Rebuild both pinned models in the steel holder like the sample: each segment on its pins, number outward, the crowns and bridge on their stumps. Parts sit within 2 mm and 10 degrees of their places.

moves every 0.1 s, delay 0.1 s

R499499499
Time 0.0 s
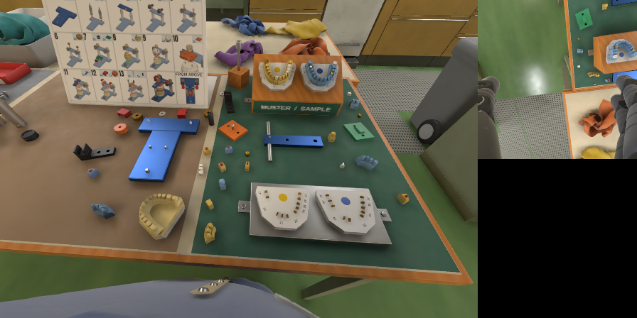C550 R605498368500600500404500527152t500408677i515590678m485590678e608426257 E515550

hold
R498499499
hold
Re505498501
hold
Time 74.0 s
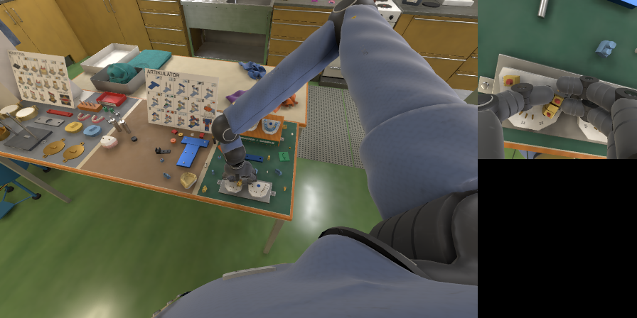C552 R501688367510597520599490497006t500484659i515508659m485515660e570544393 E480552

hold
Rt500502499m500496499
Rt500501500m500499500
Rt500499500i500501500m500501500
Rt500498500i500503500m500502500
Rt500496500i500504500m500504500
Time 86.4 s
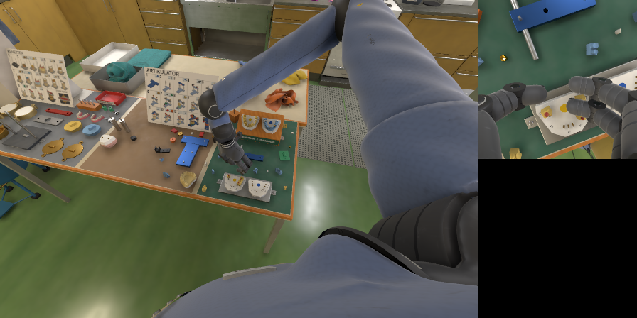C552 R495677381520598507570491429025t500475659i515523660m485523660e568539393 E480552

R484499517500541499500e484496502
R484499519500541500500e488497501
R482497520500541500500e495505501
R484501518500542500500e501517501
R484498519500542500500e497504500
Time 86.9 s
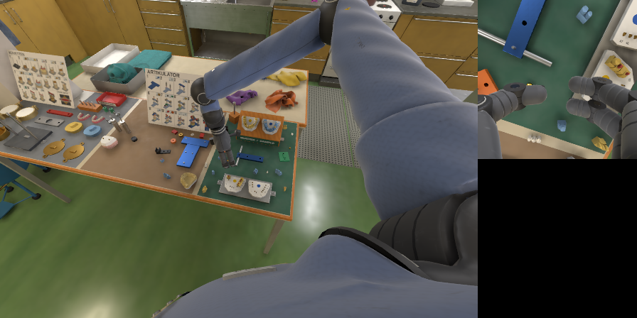C552 R486678391520597490498490400025t500476659i515523660m485523660e563542394 E480552

R484499519500541500500e496500500
R482499518500541500500e501511500
R482497520500541500500e506516500
R484501517500537500500
R486504515500532500500
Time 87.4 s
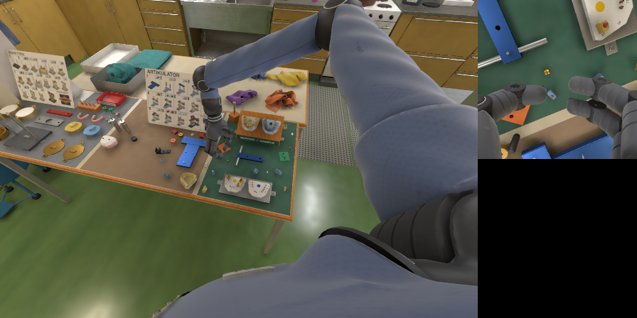C552 R477677401508597479430491429025t500476659i515523660m485523660e563545394 E480552

R490508510500522500500
R494514504501512500500
R497509501501505501500
R499502499
hold
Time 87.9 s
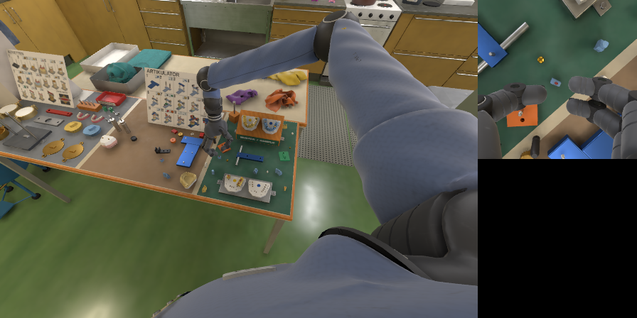C552 R474682404503597477416490447025t500476659i515523660m485523660e564551394 E480552

hold
R501506496
R502513493500499500500
R503518491
R502518492500499500500
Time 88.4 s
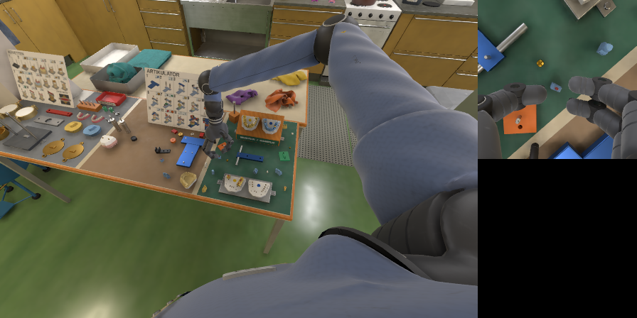C552 R475687402503597477416490446025t500476659i515523660m485523660e565555394 E480552

R501515495e496508500
R500509497
R500504498
R500500499501500500500
hold
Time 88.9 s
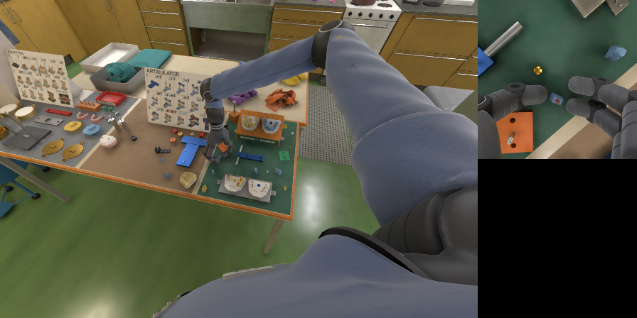C552 R475692401503597478416491446025t500476659i515523660m485523660e564556394 E480552

Rt500505500i500495500m500496500
Rm500495500
Rt500505500i500495500
Rt500503500i500495500m500495500
Rt500503500i500495500m500495500
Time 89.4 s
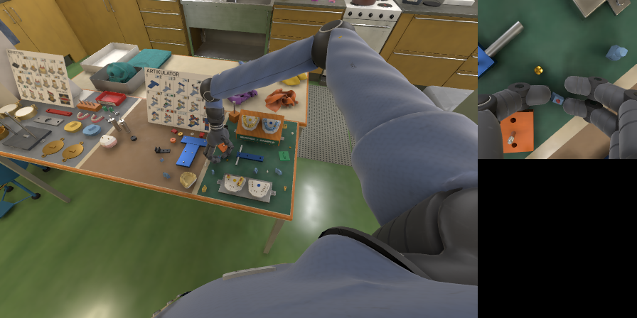C552 R475692401503597478416491446013t500481659i515517660m485518660e564556394 E480552

Rt500503500i500495500
Rt500504500i500495500m500495500
Rt500499500i500495500m500501500
Ri500494500
Rt500502498i500499499m500498499
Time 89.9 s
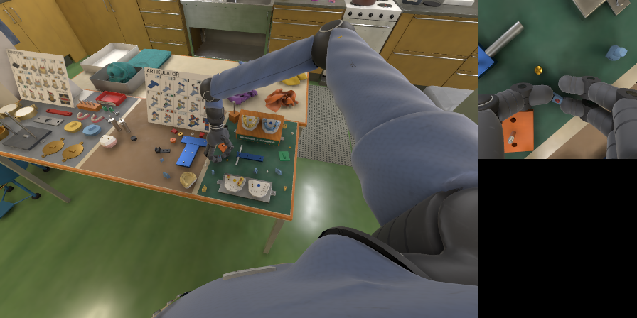C552 R475692401503598478416491446008t500482659i515509661m485516660e564556394 E480552

Rt500504498m500496499
Ri500501498
Ri500500499m500496498
Rt500503499
hold
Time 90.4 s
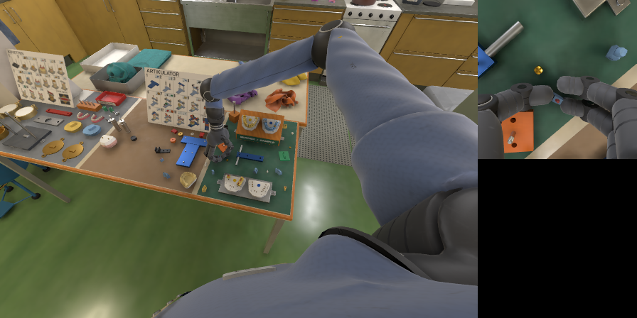C552 R475692401503597478416491446006t500483659i515509659m485515660e564556394 E480552

hold
R501490497500501500500
R505480493500502500500
R515471484500506500500
R526467473500511500500
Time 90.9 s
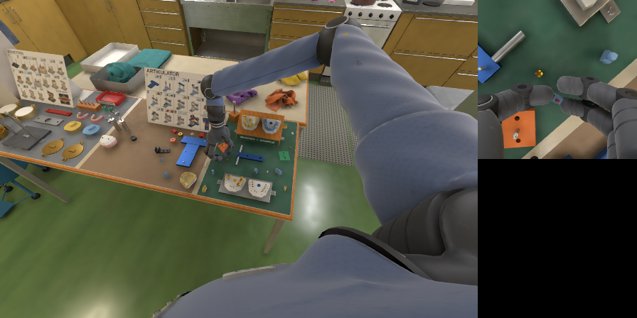C552 R478685398502598478414491450006t500483659i515509659m485515660e571553393 E480552

R535471464499515500500e555490489
R541478459499518500500e559494486
R544485456499519499500e562501481
R544490457499520500500e562504478
R544498455498520500500e562510474
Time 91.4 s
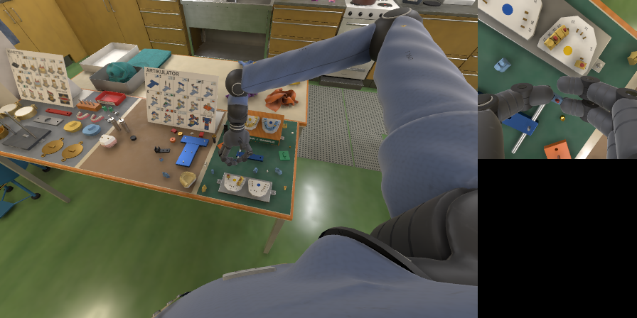C552 R500674377495598479402491480006t500483659i515509659m485515660e603549384 E480552

R543497456498519500500e560506471
R543503456499519500500e557509469
R540504459499518500500
R532505468499514500500
R521509478499509500500
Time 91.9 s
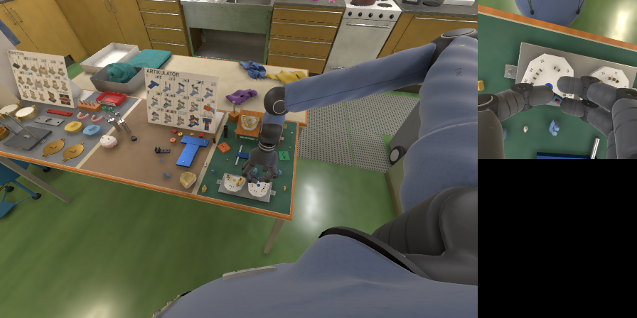C552 R521677356487597482401490514006t500483659i515509659m485515660e632555369 E480552

R511516487499505499500
R505518493
R502511497
hold
R500499499500501500500
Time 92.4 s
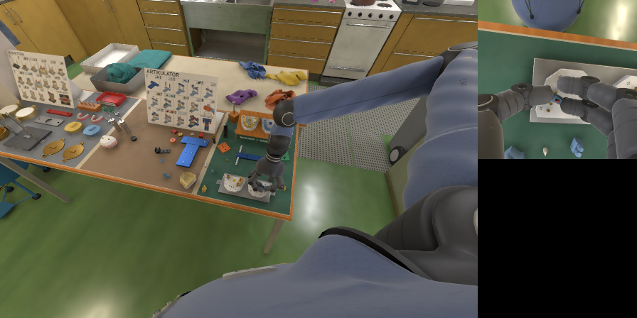C552 R525684352487597481402491518006t500483659i515509659m485515660e635559366 E480552

hold
hold
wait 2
R499500498500499502500
R499502497499499504500
R499503496499499503500
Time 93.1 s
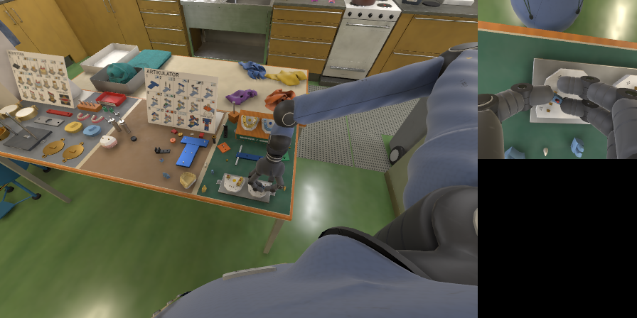C552 R524684352485597481402489518006t500483659i515509659m485515660e637560365 E480552

R499503497
R499502499
hold
R500499500
Re501497500
